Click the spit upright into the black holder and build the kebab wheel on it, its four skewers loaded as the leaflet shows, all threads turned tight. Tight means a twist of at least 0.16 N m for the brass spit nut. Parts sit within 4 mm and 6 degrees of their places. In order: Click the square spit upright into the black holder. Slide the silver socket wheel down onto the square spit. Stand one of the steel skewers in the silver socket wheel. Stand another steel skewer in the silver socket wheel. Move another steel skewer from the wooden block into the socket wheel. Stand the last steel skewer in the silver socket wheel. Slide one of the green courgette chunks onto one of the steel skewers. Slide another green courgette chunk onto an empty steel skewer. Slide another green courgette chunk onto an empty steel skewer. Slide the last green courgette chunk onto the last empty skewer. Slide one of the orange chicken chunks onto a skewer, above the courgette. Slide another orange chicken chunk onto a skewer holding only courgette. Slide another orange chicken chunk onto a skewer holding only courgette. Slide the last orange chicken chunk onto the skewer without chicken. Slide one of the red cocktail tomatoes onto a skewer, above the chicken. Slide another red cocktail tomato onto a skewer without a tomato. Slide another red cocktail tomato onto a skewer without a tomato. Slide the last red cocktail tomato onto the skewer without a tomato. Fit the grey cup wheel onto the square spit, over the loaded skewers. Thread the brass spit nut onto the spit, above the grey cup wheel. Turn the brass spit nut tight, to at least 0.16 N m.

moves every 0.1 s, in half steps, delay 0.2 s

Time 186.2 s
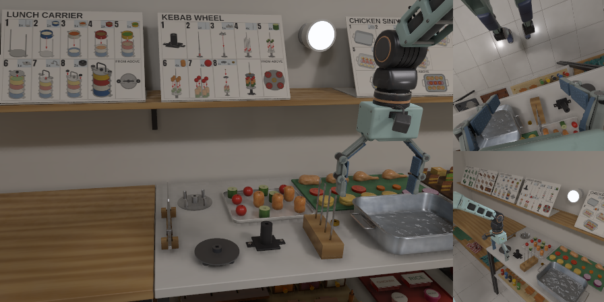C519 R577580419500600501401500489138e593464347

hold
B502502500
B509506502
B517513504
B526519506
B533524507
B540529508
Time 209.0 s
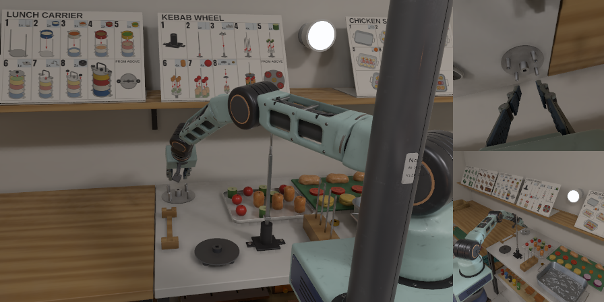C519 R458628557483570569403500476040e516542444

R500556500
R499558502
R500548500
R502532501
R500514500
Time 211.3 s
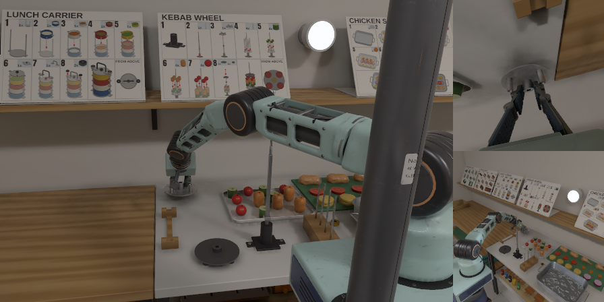C519 R461631553492571570401499490024e514545442

R560392439496550500500
R559396438496548500500
R559394438496548500500
R559392438497546501500
R558394442497542501500
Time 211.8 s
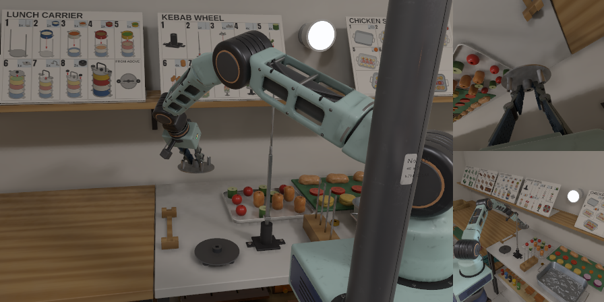C519 R477603536522574563406499534024e509517428

R558394442496540502500
R560390443496540502500e529440480
R559388445496538502500
R558386447496536502500
R557386448497534501500
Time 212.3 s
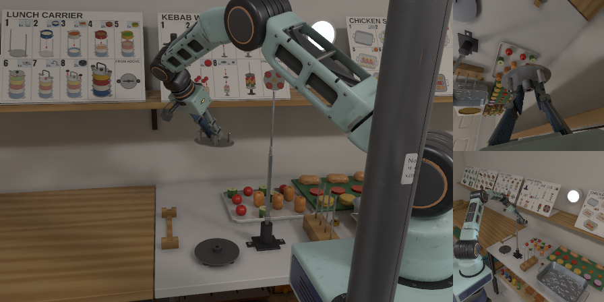C519 R491578521540577550423498563024e514499420

R555386450497530501500
R554388452497526501500
R557386451499526502500
R559388448500526500500
R561394441500526496500
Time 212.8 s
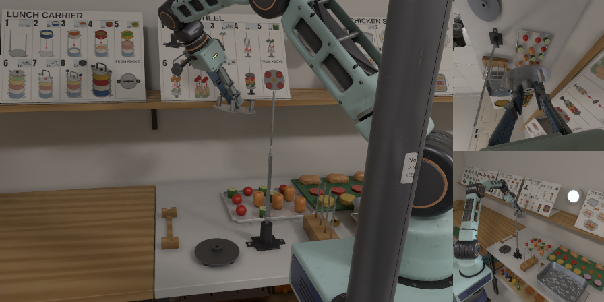C519 R507546506550580533446499584024e523486413

R562406435503528492500
R564432425505532484500
R559464422505534482500
R538494444504530483500
R521510471502522489500
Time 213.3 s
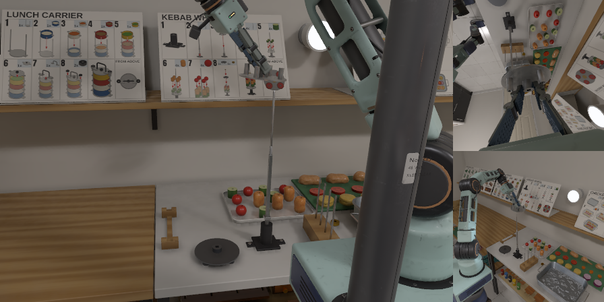C519 R524524488562576520470499595024e531476404

R508512488500512496500
hold
hold
hold
hold
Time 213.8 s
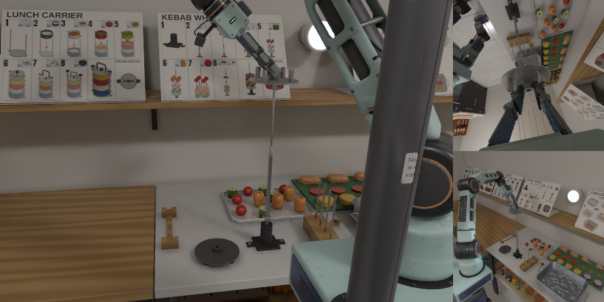C519 R528526482569572512483499599024e531476402

R498508499499500497500
R498520499500500496500
R498526499
R498524499
R499520497
R500516500
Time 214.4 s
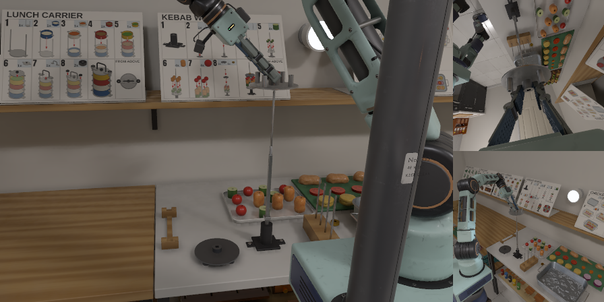C519 R528529482570570513483500598024e530476402

R500506500
R498502499
hold
hold
R498520499
R498550499
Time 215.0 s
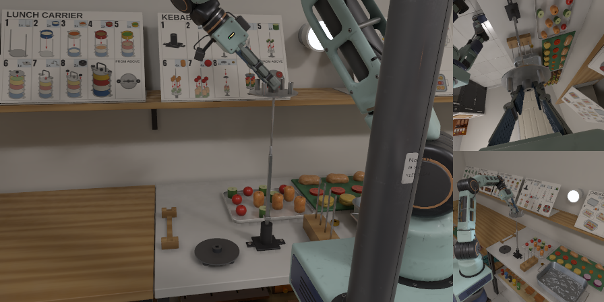C519 R528533482570570513483499598024e529476402

R498582499
R498606499
R498616499
R498616499
R498594499
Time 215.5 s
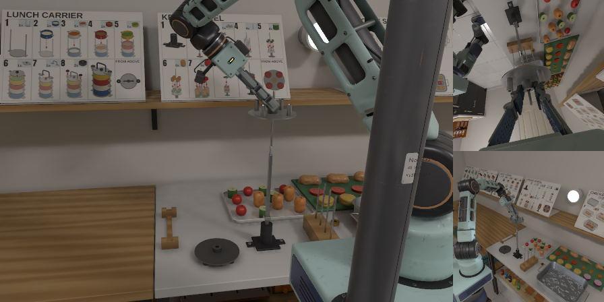C519 R528550482570570513483500598024e526479404

R498570499
R498548499
R498532499
R498514499
hold
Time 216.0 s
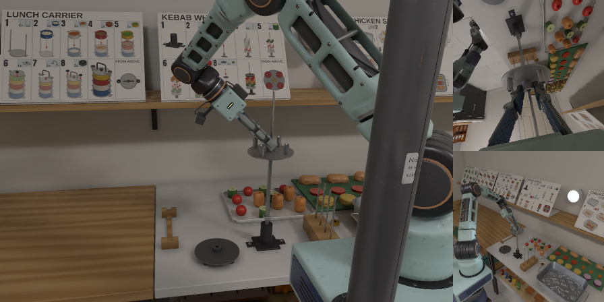C519 R528574482570570513483500599024e520485408

hold
hold
R497514501
R497536501
R497564501
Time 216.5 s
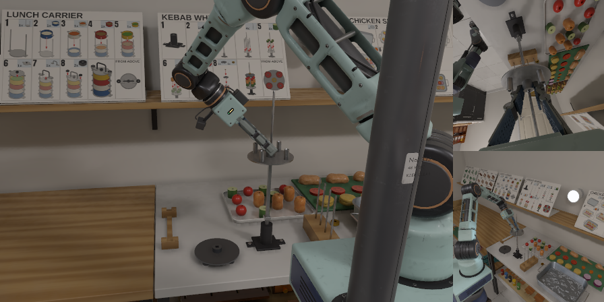C519 R528576482570570513483500598024e519486408

R497584501
R496598500
R497600501
R497598501
R497588501
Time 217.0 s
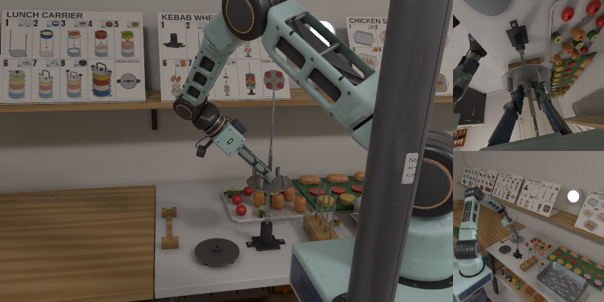C519 R528595482570570512483500599024e513494412

R497570501
R497550501
R497534501
R498522499
R498510499
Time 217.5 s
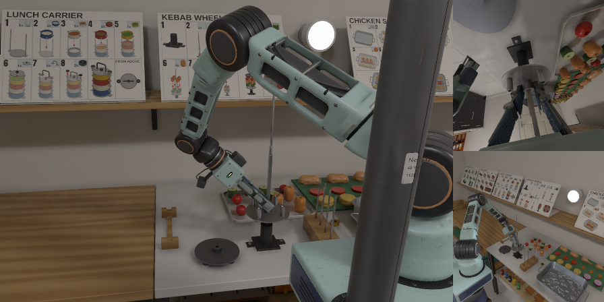C519 R528618482570570513483500599024e506507417

hold
hold
R498500499500500500515
hold
hold
hold
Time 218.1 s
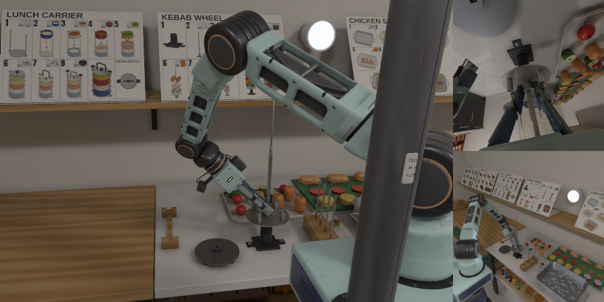C519 R528620482570570513483499598024e505509418

hold
hold
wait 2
R487486499e506492502
R473470495499498502500
R466446479498494506500
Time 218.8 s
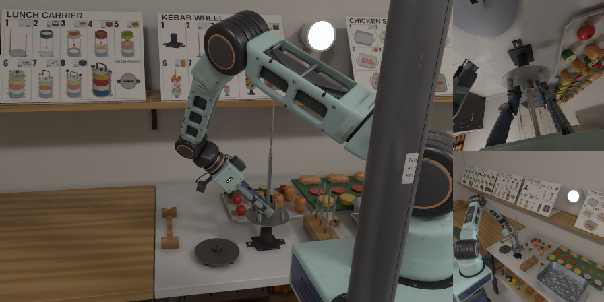C519 R528620482570570513483499598040e505509418

R469428456497490512500
R497422437495484523500
R533428429492480528484
R568442441491480530500
R590458462489482529500
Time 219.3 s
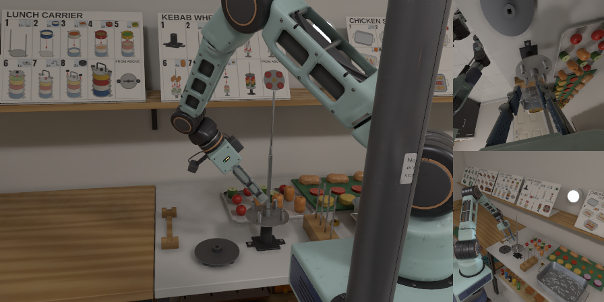C519 R523604472559579518473499596040e513492409

R607474488489486521500
R612486507491492514500
R614494518495494508500
R611498523496496507500
R604502523497496505500
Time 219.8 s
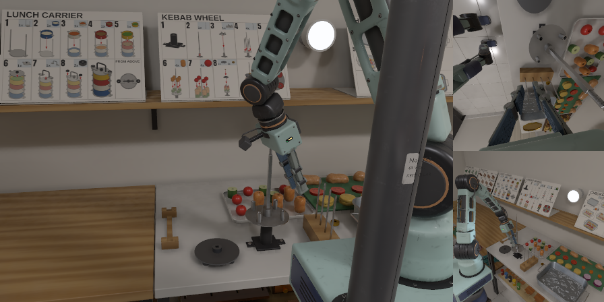C519 R549595466538591518459499591024e543469399

R589508521498496503500
R562514514
R535514508500498500500
R512510503
hold
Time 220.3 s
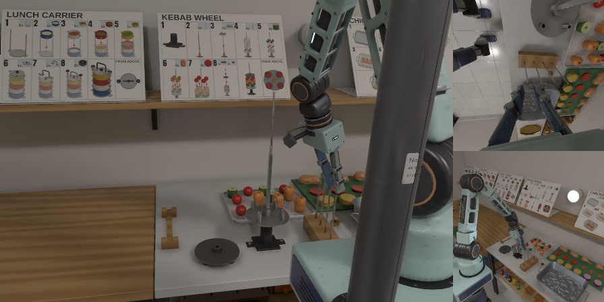C519 R572597471534593517456499590024e554467402

hold
hold
hold
R499522502
R501546503499500502500
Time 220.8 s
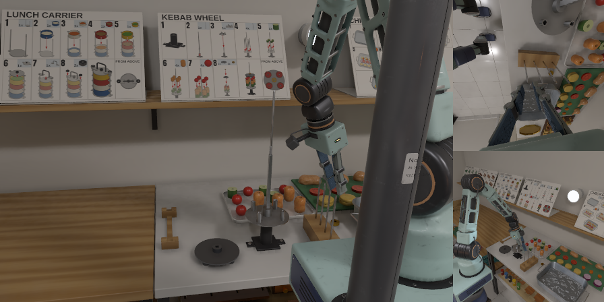C519 R573598471534592518456499590024e553467403

R501564503
R502566501
R501554498
R500536500
R500516500
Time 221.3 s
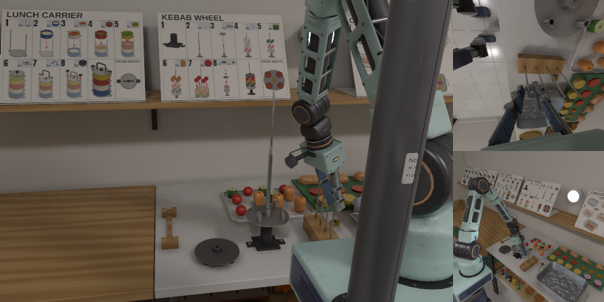C519 R573612472533593517456500590024e547473412

R500504500500500500500
hold
hold
R500500500500500500476
hold
hold
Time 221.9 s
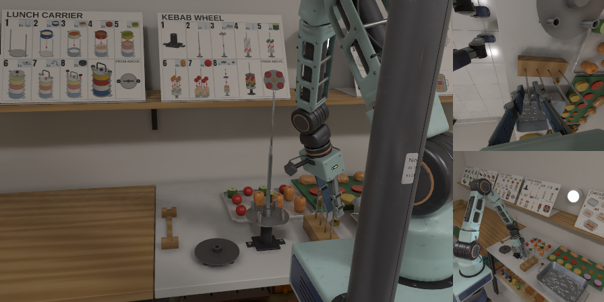C519 R573615472533593517456500590024e544476415

hold
hold
hold
hold
hold
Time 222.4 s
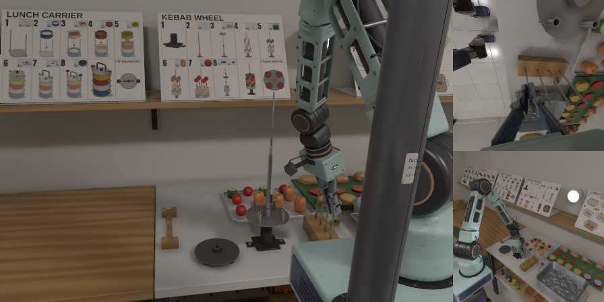C519 R573615472533593517456500590003e544476416

R500482500
R500462500
R500448500
R496442500500502500500
R470434491500514500500
R440424479500528500500
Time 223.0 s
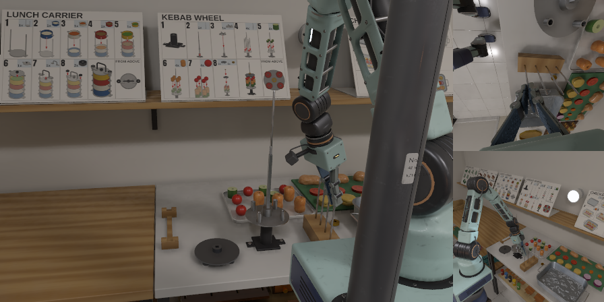C519 R573609472533593517456499590003e548472410

R415428470499536497500
R399434469499538497500
R390436472500536493500
R389440477499530490500
R388444490500522486500
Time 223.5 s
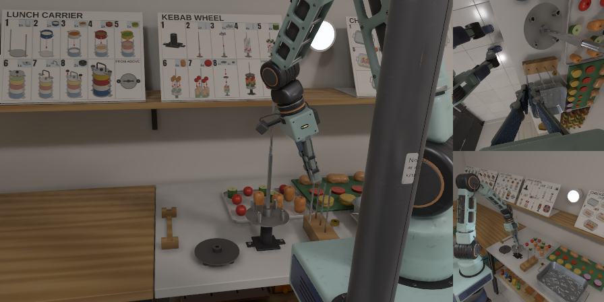C519 R557590466537593509478499598003e550467398

R388452509501516484500
R408486536499518497500
R431522556500522512500
R461538546499518516500
R482536524502512511500
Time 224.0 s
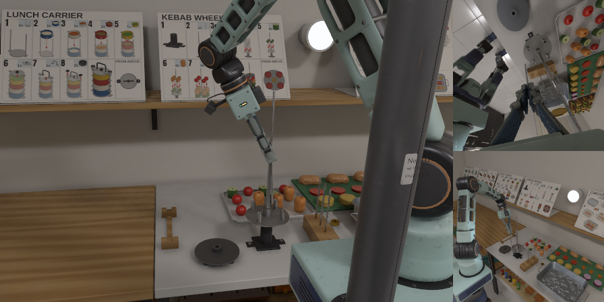C519 R527577468545589500501500600003e536473401

R496522507503506507500
hold
hold
hold
hold
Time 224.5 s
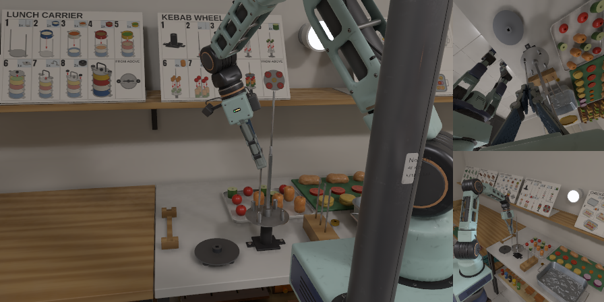C519 R523583473538592497509500600003e532477407

R500512500
R500524500
R500528500
R500524500
R500514500
hold
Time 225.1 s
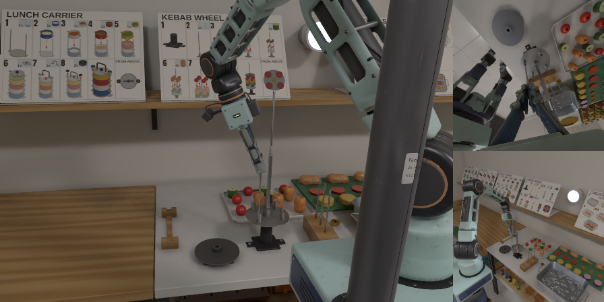C519 R523587473539592497509500600003e530479409

R500500500499500502500
hold
hold
R500510500
R500520500
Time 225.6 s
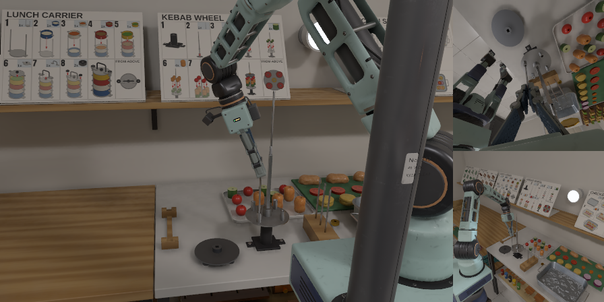C519 R523589473538592496509500600003e530479409

R500524500
R500520500
R500512500
hold
hold
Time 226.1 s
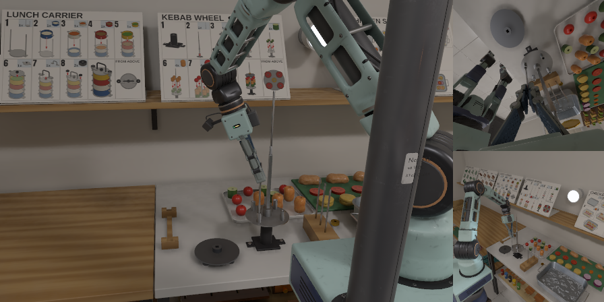C519 R523593473538592496509500600003e528481411

R500500500500500500518
hold
hold
hold
hold
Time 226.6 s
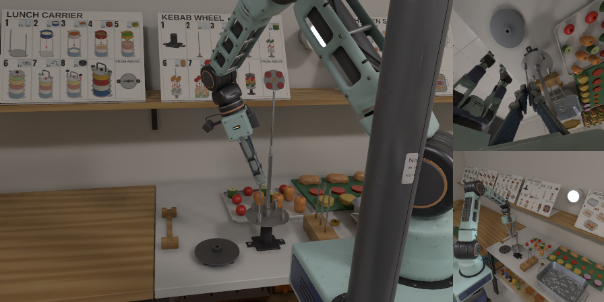C519 R523594473538592496509500600013e528481411

hold
R493482500
R483458501
R468426501500498500500
R461404501499496497500
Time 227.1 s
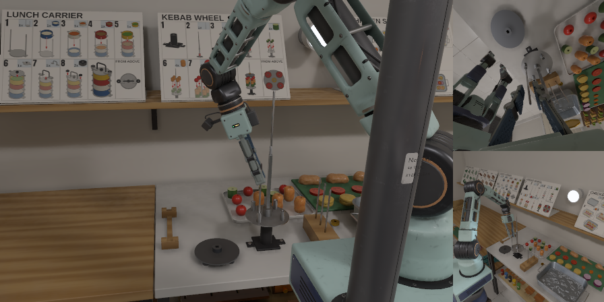C519 R522591473538592496509500600024e529481410

R460390496500496496500
R472390485501494491500
R514422464499490483500
R557456448498484477500
R593494455498476480500
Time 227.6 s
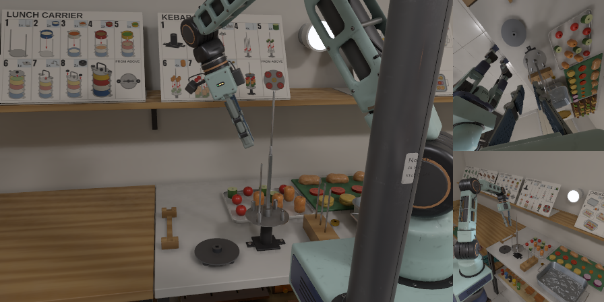C519 R514567472541591498506499600024e531476404

R611520474500468486500
R612540500500466493500
R604554519499466497500
R597564533499466502500
R592572542498466503500
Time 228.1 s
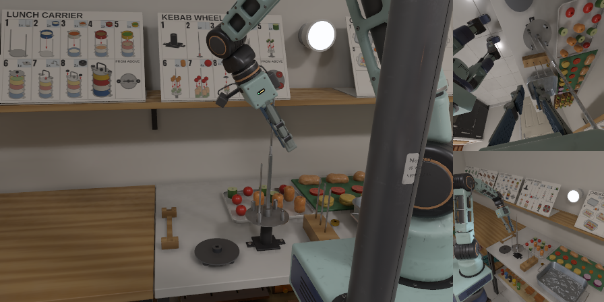C519 R540568464552584512478500598024e544467393

R587576546498468503500
R580576546500470504500
R574578544500472504500
R561570539501476503500
R538552526501482503500
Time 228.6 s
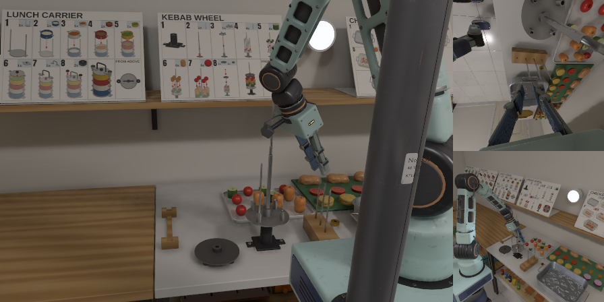C519 R562586475546586524453500588024e549467397

R519536515502488501500
R508518505502494501500
hold
R502500501500500500500
hold
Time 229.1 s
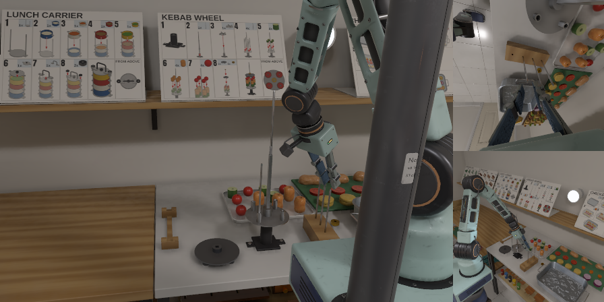C519 R571599481540587530441499580024e546470405

R499500502
hold
hold
R502522501
R503546502
R503562502
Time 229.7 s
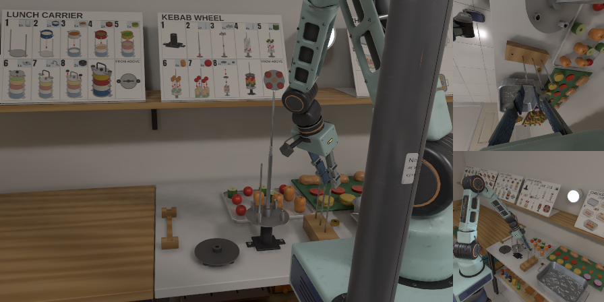C519 R571599481540586530441500581024e546470405

R502568501e457540541
R500554500e464534531
R500534500e474524519
R500514500e486510508
Re496502502
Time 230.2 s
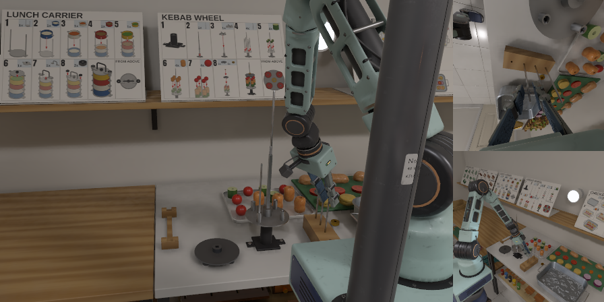C519 R572614481541586530441500581024e536479415

hold
R498500499
R498500499500500500476
hold
hold
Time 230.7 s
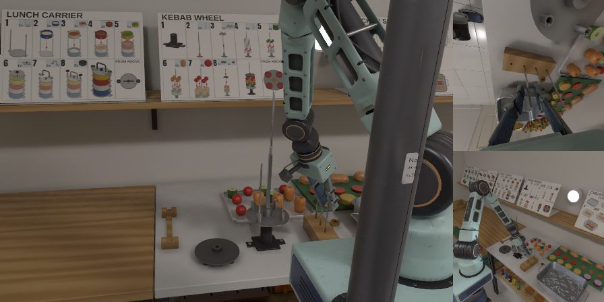C519 R572616481540586530441500581024e534481416

hold
hold
hold
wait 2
R500482500
R502462501
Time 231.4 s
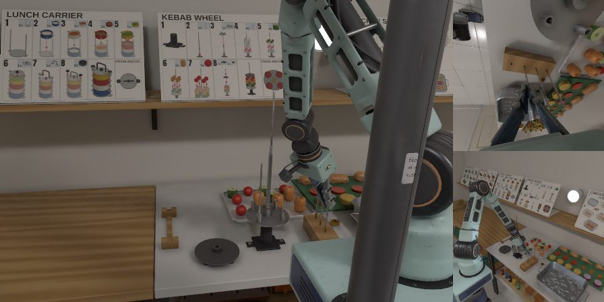C519 R572616481540586530441500581003e534481416

R502450501
R500440500
R490420496504496498500
R477402488507492493500
R448406474509490486500
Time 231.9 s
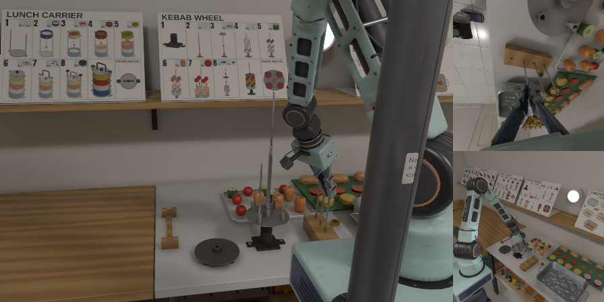C519 R572605481540586530441499581003e542474410

R421420468511486483500
R397436472511476486500
R391454478504466493500
R407480490493460503500
R432502502484460511500
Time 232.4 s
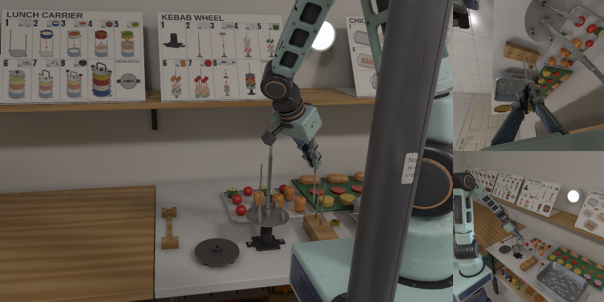C519 R556583475543579543430499572003e551464390

R461518509485470512500
R481522507490480508500
R493516503
hold
hold
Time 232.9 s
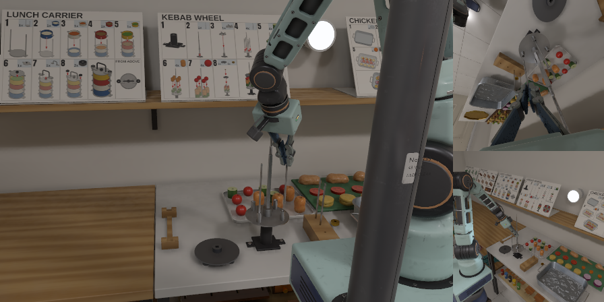C519 R540583475525585546413499548003e554463388

R500500500
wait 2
R500514500
R500526500
R500528500499498502500
R501524498
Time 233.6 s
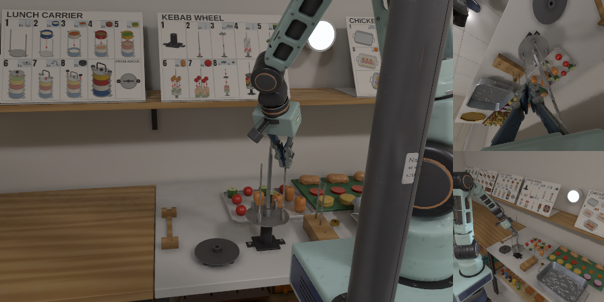C519 R540584475524585546412499548003e553464389

R501514498
hold
hold
R500500500
hold
